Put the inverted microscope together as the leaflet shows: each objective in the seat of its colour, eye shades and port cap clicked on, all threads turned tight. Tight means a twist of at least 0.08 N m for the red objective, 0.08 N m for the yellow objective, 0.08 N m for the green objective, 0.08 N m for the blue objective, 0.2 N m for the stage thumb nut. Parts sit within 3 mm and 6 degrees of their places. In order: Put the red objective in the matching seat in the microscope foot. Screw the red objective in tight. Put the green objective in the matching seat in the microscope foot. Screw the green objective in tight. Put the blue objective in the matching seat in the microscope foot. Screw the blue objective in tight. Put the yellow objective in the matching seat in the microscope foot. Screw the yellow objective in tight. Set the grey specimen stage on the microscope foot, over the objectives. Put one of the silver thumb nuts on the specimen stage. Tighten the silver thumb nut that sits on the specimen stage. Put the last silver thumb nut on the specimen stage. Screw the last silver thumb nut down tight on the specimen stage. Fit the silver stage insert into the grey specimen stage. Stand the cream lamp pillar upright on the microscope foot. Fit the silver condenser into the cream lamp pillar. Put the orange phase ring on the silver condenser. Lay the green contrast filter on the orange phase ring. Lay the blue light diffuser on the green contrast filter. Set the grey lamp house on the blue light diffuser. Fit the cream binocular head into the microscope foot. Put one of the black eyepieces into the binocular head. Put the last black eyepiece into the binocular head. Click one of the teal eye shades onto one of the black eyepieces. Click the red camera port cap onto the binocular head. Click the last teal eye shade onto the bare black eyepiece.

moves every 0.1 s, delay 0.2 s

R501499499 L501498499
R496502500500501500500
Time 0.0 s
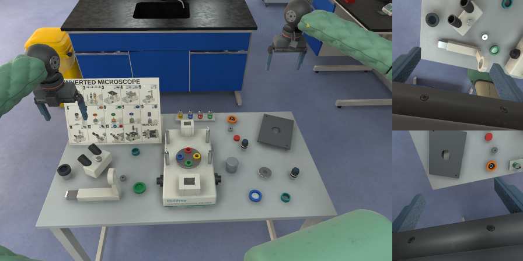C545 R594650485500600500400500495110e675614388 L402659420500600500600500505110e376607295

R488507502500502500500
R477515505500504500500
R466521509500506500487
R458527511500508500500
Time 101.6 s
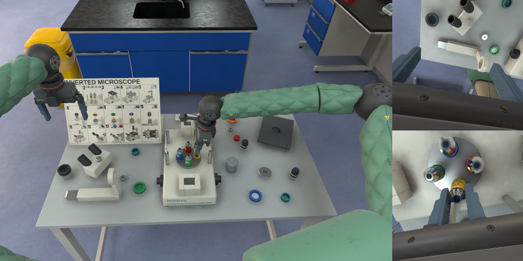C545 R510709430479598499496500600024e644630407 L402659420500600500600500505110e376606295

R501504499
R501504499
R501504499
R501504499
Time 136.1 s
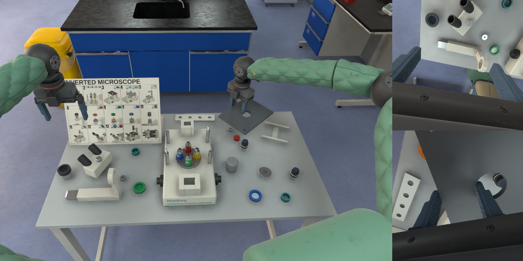C545 R551701483500600501563501422053e643612400 L402659420500600500600500505110e376607295

R447476472500521500500e452485498
R449478468500520500500e452485496
R451479465499519500500e454486495
R453484461499517500500
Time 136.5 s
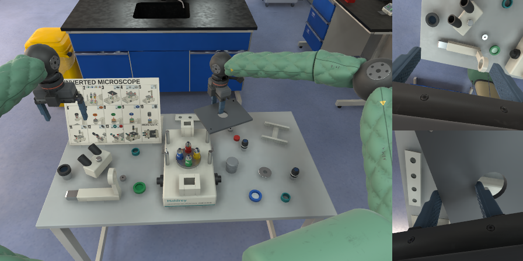C545 R527692473500600501535501406053e626602397 L402659420500600500600500505110e376606295

R456488459499516500500
R461497458499513499500
R470504464499509499500
R480511474499506500500
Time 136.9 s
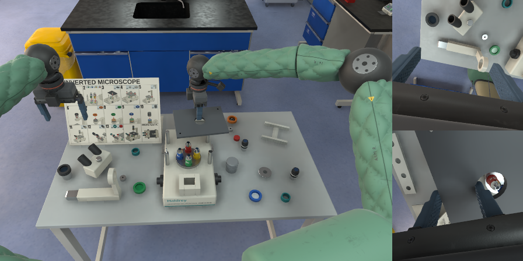C545 R507689457500600501511501401053e612594393 L402659420500600500600500505110e376606295

R492512486499504500500
R500508495
R502501498
hold
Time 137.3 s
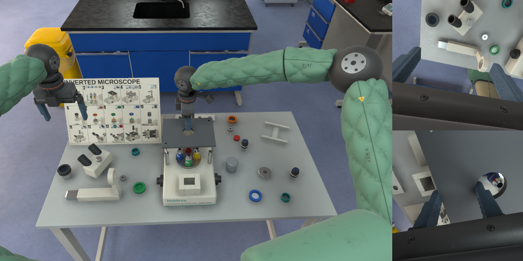C545 R501694450501600501504501400053e607593392 L402659420500600500600500505110e376606295

R501496498498500500500
hold
hold
hold
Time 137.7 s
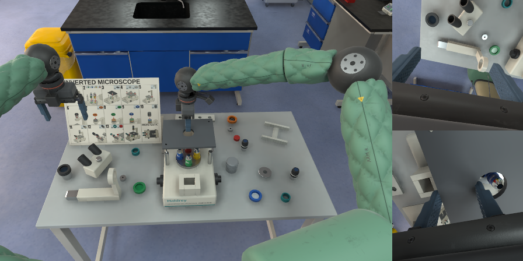C545 R501694450500600500504500400053e607594393 L402659420500600500600500505110e376606295

hold
R502496498
R502495498
hold
hold
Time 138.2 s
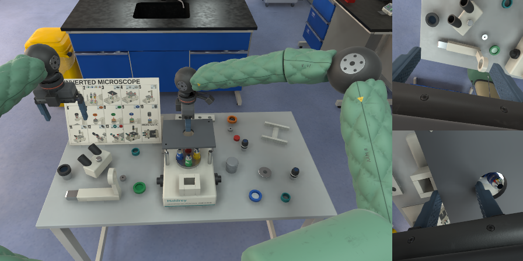C545 R502694450500600500504500400053e607594393 L402659420500600500600500505110e376606295

hold
hold
R502499499498500500500
R501501499
R501502499
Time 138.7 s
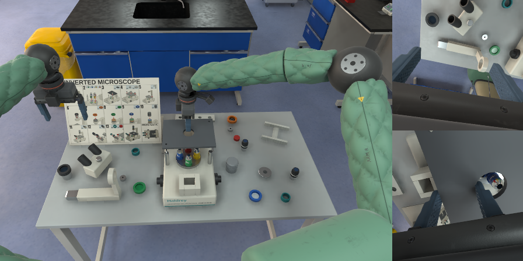C545 R502695450500600500504500400053e607594393 L402659420500600500600500505110e376606295

R500501499499500501500
R501501498
R501501498
R501501499
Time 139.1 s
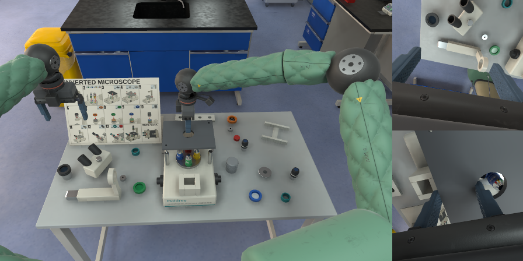C545 R501697450500600499504499400053e607595394 L402659420500600500600500505110e376606295

R501502499
R502502499
R501502498
R502501499
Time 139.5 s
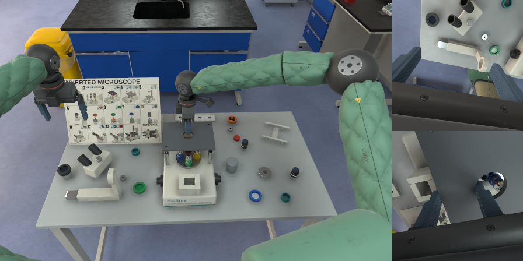C545 R501699450499600499504499400053e607596394 L402659420500600500600500505110e376606295

R501502499
R502501499
R501501498
R502501498
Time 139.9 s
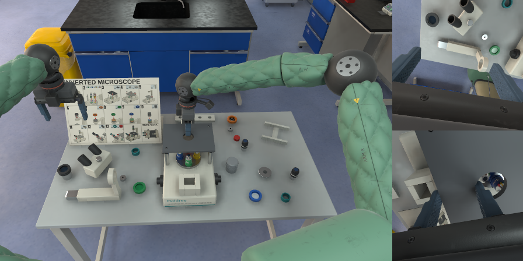C545 R501701450499600499504499400053e606597395 L402659420500600500600500505110e376606295

R501501498
R502501499
R501501499
R501501499
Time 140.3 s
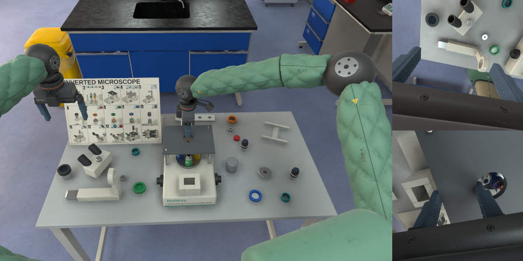C545 R501703450499600499504499400053e606598395 L402659420500600500600500505110e376606295

R501501499
hold
hold
hold
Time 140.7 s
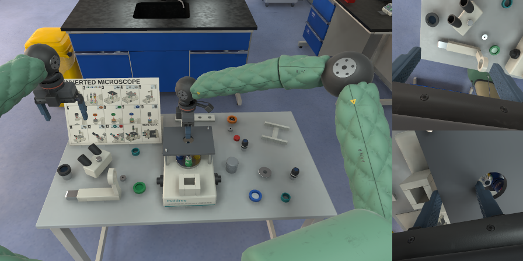C545 R501705450500600499504499400053e606599396 L402659420500600500600500505110e376606295

hold
hold
R501496499
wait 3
R501499498500500500512
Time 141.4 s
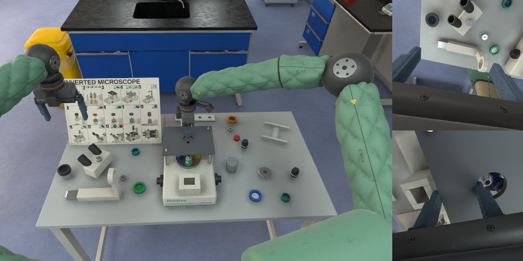C545 R501705450500600499504499400053e606599396 L402659420500600500600500505110e376606295

hold
hold
hold
hold
hold
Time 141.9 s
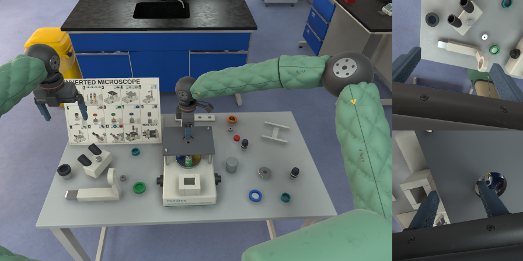C545 R501705450500600499504499400065e606599396 L402659420500600500600500505110e376606295

R502494499
R502485499
R505476502500498500500
R514470508500493500500
R526473518500488500496
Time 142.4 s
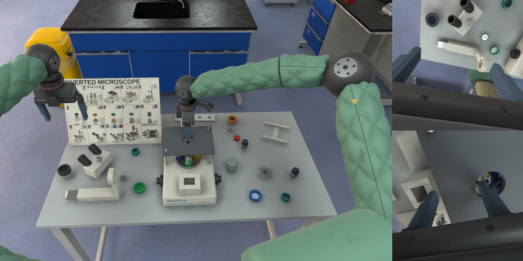C545 R501701450500600499504499400065e607597395 L402659420500600500600500505110e376606295

R540486529500482500500
R548501536500477500489
R552512540500473501500
R549518538500471500494
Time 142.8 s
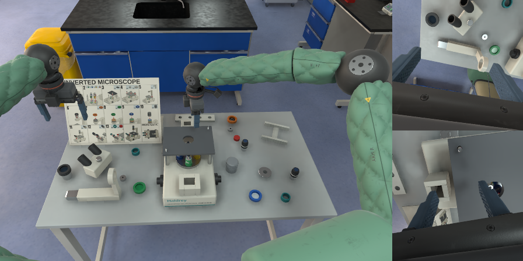C545 R514693459500600499525499403054e620600397 L402659420500600500600500505110e376606295

R548523536501470500500
R546527534501470500497
R547533534501471500500
R541536530501475500500e512538514
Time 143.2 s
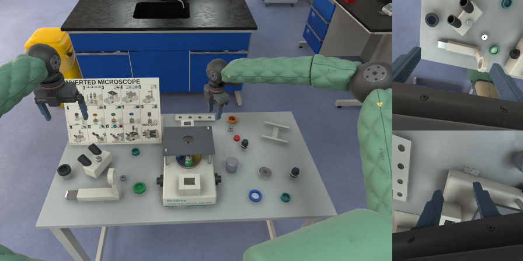C545 R535702475500600499563500422045e635613402 L402659420500600500600500505110e376606295

R534539525501479500500e507537513
R523537517500484500500e501533511
R514531509500490500500
R507520503501494500500
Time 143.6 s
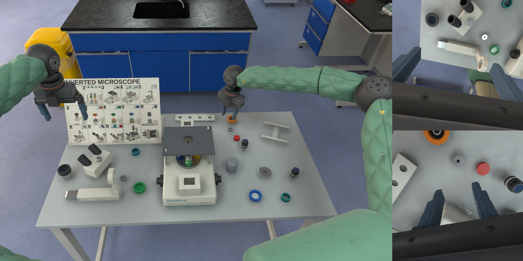C545 R551720487500600499586500450045e642626406 L402659420500600500600500505110e376606295

R503508500
hold
hold
hold
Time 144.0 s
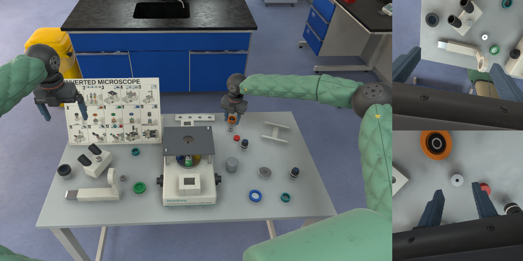C545 R553726488500600500589500455045e642629407 L402659420500600500600500505110e376606295

hold
hold
R500499500
hold
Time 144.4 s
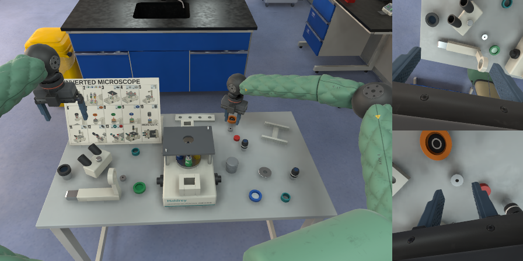C545 R553726489500600500589500454045e642629407 L402659420500600500600500505110e376606295

R500498499
hold
hold
R502507499
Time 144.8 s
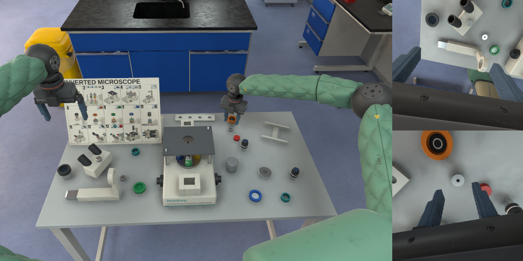C545 R552726489500600500589500454045e642629407 L402659420500600500600500505110e376606295

R502516498
R501523498
R501523499
R501521499
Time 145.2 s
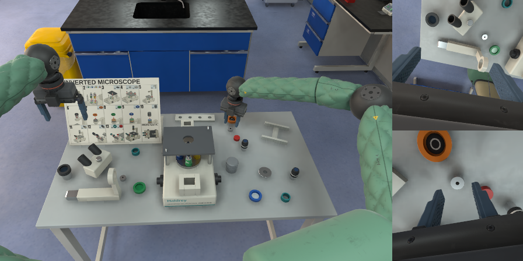C545 R553732488500600500589500454045e642632408 L402659420500600500600500505110e376606295

R501516499
R501508499
hold
hold
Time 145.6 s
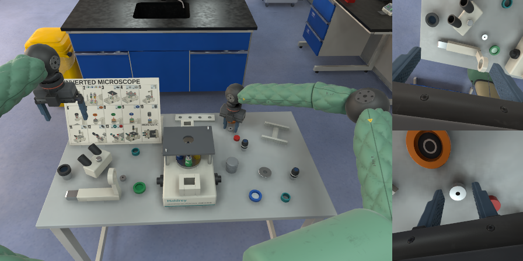C545 R553739489500600500589500454045e641636409 L402659420500600500600500505110e376606295

R501498498500500500468
hold
R501499499
hold
hold
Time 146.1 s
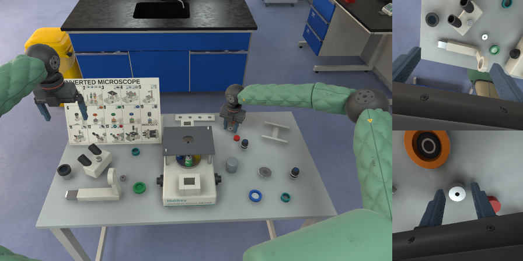C545 R553739488500600500589500454025e641636409 L402659420500600500600500505110e376606295

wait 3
R501489499500499500500
R500478498500496500500
R496465494500488500500
R492457488500480500500
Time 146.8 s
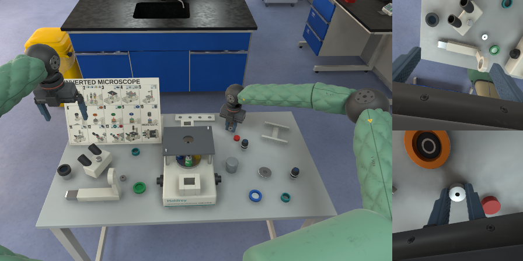C545 R553737488500600500589500455024e642634408 L402659420500600500600500505110e376606295

R487452481500471500500e496485496
R482454476500464500500e495487497
R479457473500460500500e493490498
R479463473499461500500e493494499
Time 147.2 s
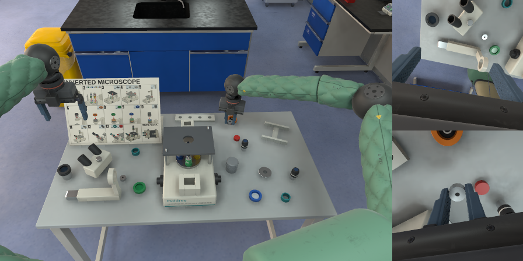C545 R547717482500600500600500495024e643626406 L402659420500600500600500505110e376606295

R478466472499461501500e492496500
R478467471499461501500e490495500
R477468468500461500500e488495500
R474466466500462500500
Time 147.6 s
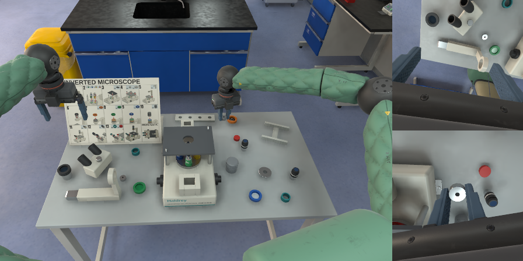C545 R538705472500600500590500543024e643621404 L402659420500600500600500505110e376606295

R474469466500467500500
R477476470499475500500
R484486477499483500500
R489495484500490500500
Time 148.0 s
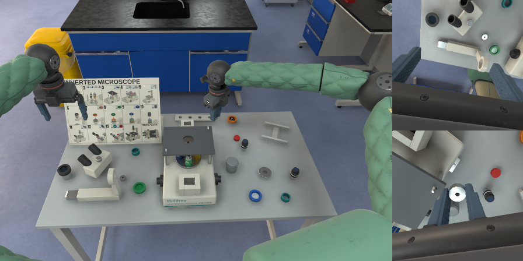C545 R527692459500600500557500582024e639617403 L402659420500600500600500505110e376606295

R495499491
R499499496500499501500
hold
R502498499
